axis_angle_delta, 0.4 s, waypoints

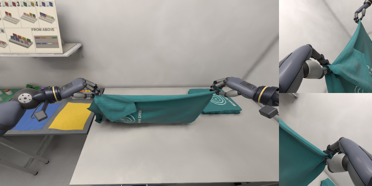R 488 -349 1173, 47 25 -85, 74 41 53, 0, tips 12 54 118, 23 55 125, 3 60 126, -12 51 122, -28 53 110. L 486 200 1167, 38 -55 -74, -41 62 -67, 0, tips 16 -40 125, 22 -52 126, 9 -52 126, -13 -47 122, -27 -49 109. Base. Head 0 42. Camera 134 0 1494, 74 0 -67, 0 -100 0

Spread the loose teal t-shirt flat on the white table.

right position: -4.3 0.0 -4.0; rotation: -0.31 0.67 0.67 4.4; thumb: 0.8 2.4 -1.6; index: -0.4 -2.2 -1.1; middle: 0.2 -1.5 -0.7; ring: 0.0 0.1 0.0; little: 0.0 0.1 0.0
left position: -4.3 0.0 -4.0; rotation: 0.46 0.29 -0.84 4.8; thumb: 0.5 -4.6 -2.8; index: -0.4 2.6 -1.4; middle: -0.4 1.4 -0.8; ring: 0.0 0.0 0.0; little: 0.0 -0.1 0.0
base: 0.0 0.0 0.0
